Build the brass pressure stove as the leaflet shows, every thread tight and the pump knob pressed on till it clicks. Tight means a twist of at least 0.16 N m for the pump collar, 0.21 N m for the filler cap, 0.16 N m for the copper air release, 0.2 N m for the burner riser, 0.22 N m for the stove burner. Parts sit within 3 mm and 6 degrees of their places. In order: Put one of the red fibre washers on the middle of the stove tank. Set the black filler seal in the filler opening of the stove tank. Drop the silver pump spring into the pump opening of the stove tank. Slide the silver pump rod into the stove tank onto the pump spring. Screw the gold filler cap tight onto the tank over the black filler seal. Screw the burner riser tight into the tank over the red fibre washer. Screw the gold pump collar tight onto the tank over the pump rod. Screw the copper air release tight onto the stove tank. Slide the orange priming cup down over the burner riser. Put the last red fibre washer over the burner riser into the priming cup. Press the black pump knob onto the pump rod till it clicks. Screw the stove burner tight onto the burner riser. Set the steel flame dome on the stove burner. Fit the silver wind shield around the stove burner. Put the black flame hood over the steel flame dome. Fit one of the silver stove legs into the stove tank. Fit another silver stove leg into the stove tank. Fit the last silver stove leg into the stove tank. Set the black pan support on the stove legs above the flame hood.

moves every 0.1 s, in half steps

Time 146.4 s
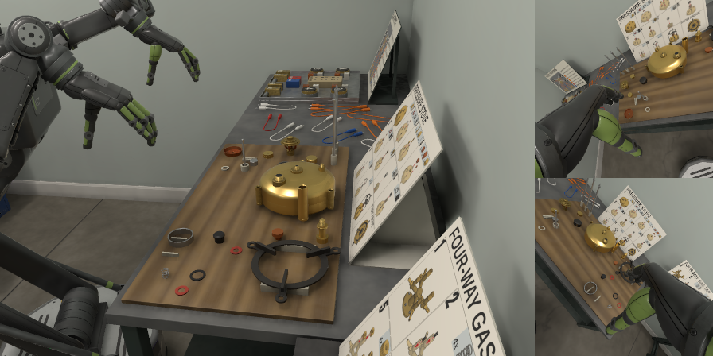C528 R427583448501600500599499515096t515488623i521606624m504606625r487607622l472604602e374589400 L436580541499600499401499484096t515512623i521394624m504394625r487393622l472396602e401543613

R497498503 L497498503
B503502499
B510509496
R500496503 B519517491
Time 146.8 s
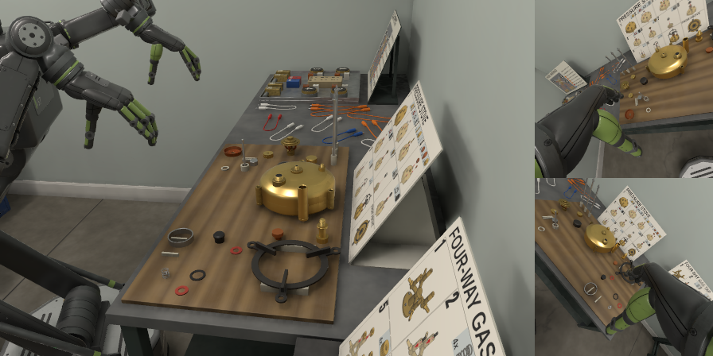C528 R427583449501600501599499515096t515488623i521606624m504606625r487607622l472604602e375588402 L438579542499600500401499485096t515512623i521394624m504394625r487393622l472396602e403543615

B529525487
B537532483
B543537481
B547540479
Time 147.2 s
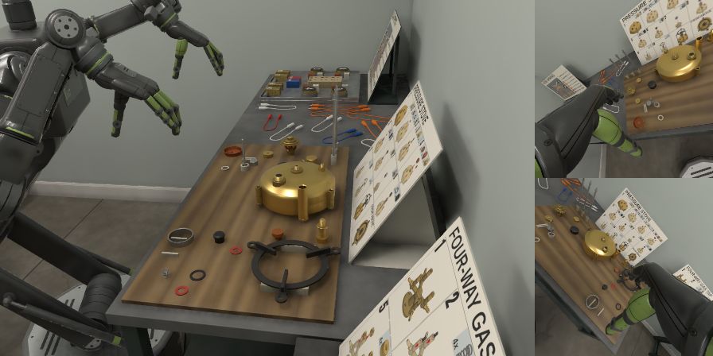C528 R438583461501600500600499510096t515488623i521606624m504606625r487607622l472604602e382588415 L453580555499600499401499490096t515512623i521394624m504394625r487393622l472396602e420543627

B549542478
L498498496 B549541478
B546539479
B541535482
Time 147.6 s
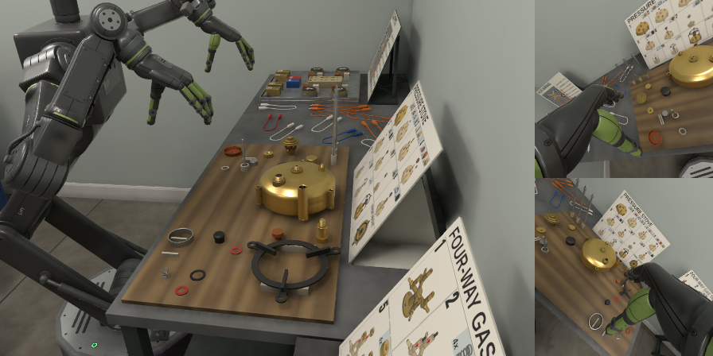C528 R452583475500600500600500503096t515488623i521606624m504606625r487607622l472604602e393589432 L473580567499600499400499496096t515512623i521394624m504394625r487393622l472396602e444542640

B535530484
B527523488
B517515492
B507507497
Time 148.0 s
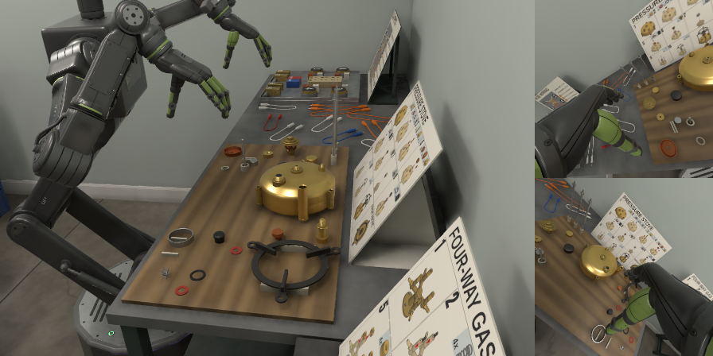C528 R460583482500600500600500500096t515488623i521606624m504606625r487607622l472604602e400589442 L484580573499600499400499500096t515512623i521394624m504394625r487393622l472396602e459542648

hold
hold
hold
hold
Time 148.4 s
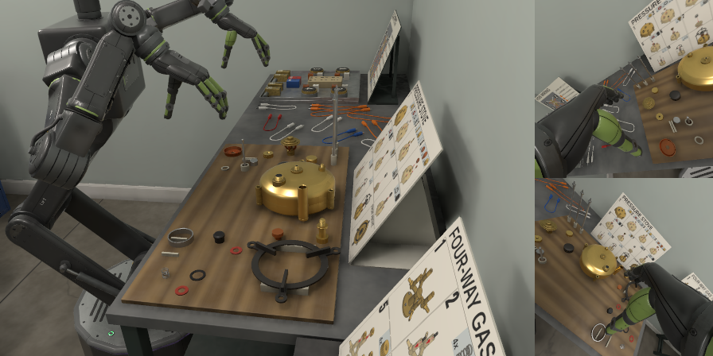C528 R458583481501600500600499500096t515488623i521606624m504606625r487607622l472604602e400589442 L482580571499600499400499500096t515512623i521394624m504394625r487393622l472396602e459542648

hold
hold
hold
hold
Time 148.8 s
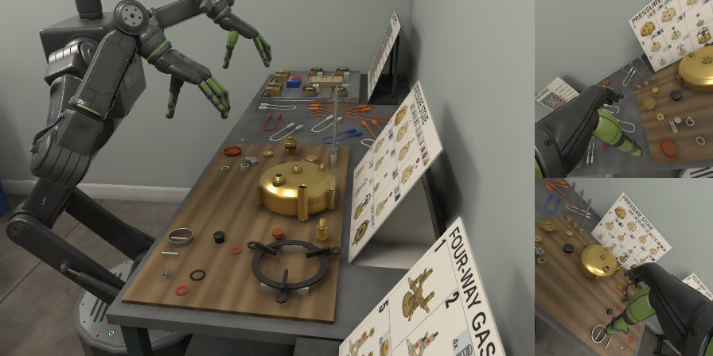C528 R459583481500600500600500500096t515488623i521606624m504606625r487607622l472604602e400588442 L483580572499600499400499499096t515512623i521394624m504394625r487393622l472396602e459543649

hold
hold
R499498504
R500496508503500500500
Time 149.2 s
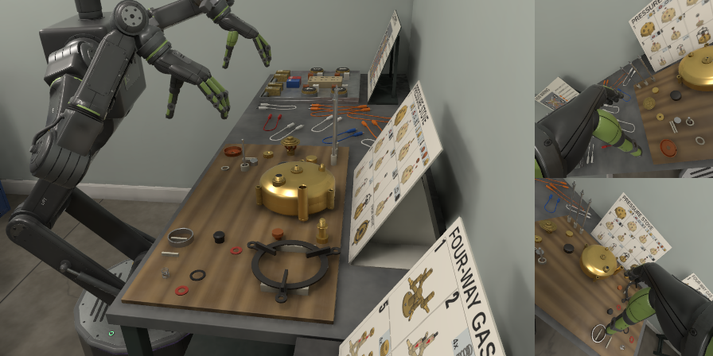C528 R459583481500600500600500500096t515488623i521606624m504606625r487607622l472604602e400588442 L483580572499600499400499500096t515512623i521394624m504394625r487393622l472396602e459542649

R502496515507500501500
R503498521513500501500e499496499
R503498530517502502500
R505498537521502503500
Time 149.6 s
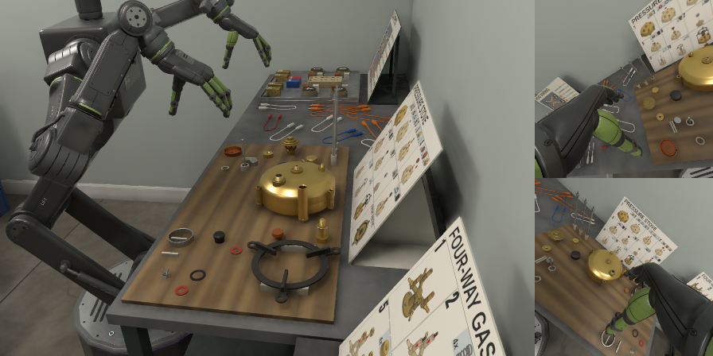C528 R460583487499599510600501499096t515488623i521606624m504606625r487607622l472604602e400587442 L483580572499600499400499499096t515512623i521394624m504394625r487393622l472396602e459543649

R507496544527504506500e501492499
R506496551533504508500e497488497
R503494556536506511500e498488496
R502490561542508513500e498488496
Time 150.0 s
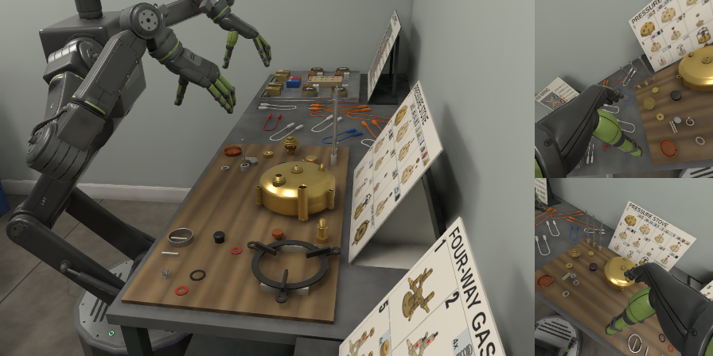C528 R461582499493593535600509497096t515488623i521606624m504606625r487607622l472604602e400585441 L483580572499600499400499499096t515512623i521394624m504394625r487393622l472396602e459542649

R502486564546512517500e503488497
R500482567551514524500e501486496
R498478568555516528500e500484497
R501472565559522533500e496482496
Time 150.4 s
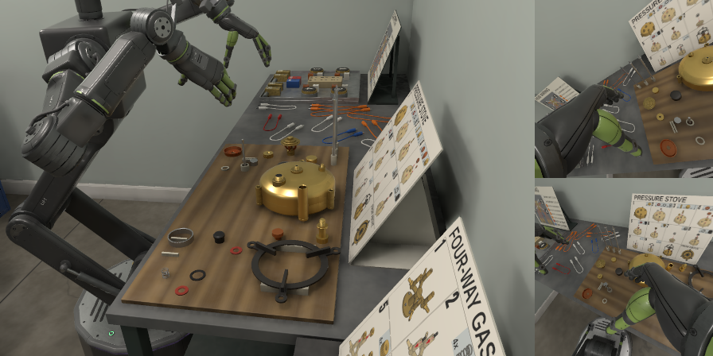C528 R461577514483571568595530493096t515488623i521606624m504606625r487607622l472604602e400581440 L483580572499600499400499499096t515512623i521394624m504394625r487393622l472396602e459543649

R504466562562526542500e494482495
R508460558567528549500e496480496
R514454550568532556500e494480495
R524450540570538563500e496478496
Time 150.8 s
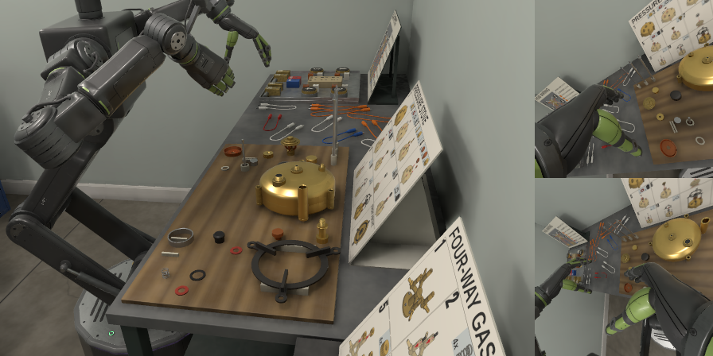C528 R464566526483522596575567497096t515488623i521606624m504606625r487607622l472604602e399576439 L483580572499600499400499499096t515512623i521394624m504394625r487393622l472396602e459543649

R534448528572540569500e496476496
R546452511575544578500e488476495
R559456494577548585500e490474496
R569466476577550588500e486472495
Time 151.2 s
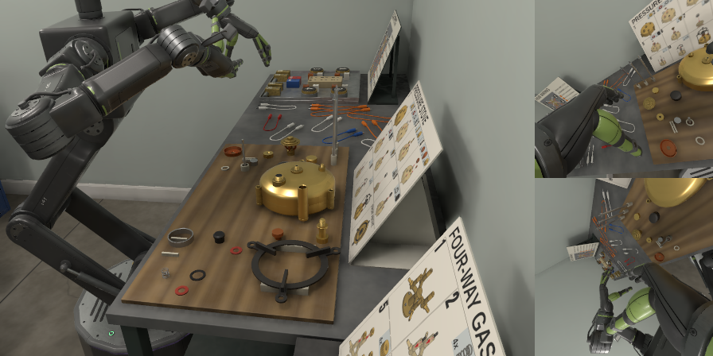C528 R477554527521468592528592526096t515488623i521606624m504606625r487607622l472604602e397571438 L483580572499600499400499499096t515512623i521394624m504394625r487393622l472396602e459542649

R578476457580552590500e486474495
R584488438586554593500e486472495
R585492423594556589500e486476495
R578484422597554578500e491486498
